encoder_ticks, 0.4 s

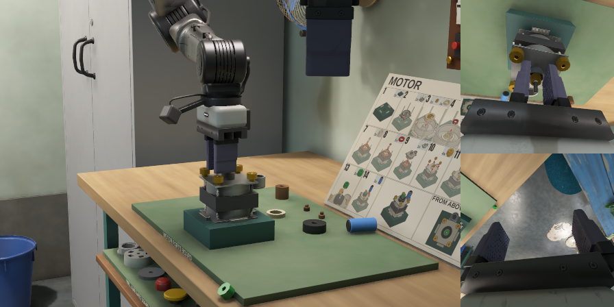R joints 52 61 -60 122 73 -95 55, 419 -300 361, 0 0 -100, 0 -100 0, 94. L joints 19 47 -70 124 32 -85 -79, 260 189 140, 0 0 -100, -51 86 0, 21. Torso joints 590. Base. Camera 400 -1014 418, -10 97 -21, 99 10 0
2637,2746,1363,3436,2876,967,2677,94,2262,2581,1247,3458,2417,1082,1153,21,590,0,0,2048

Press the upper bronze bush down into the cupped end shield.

2636,2747,1363,3437,2876,967,2676,94,2276,2590,1258,3460,2440,1080,1143,21,590,0,0,2048
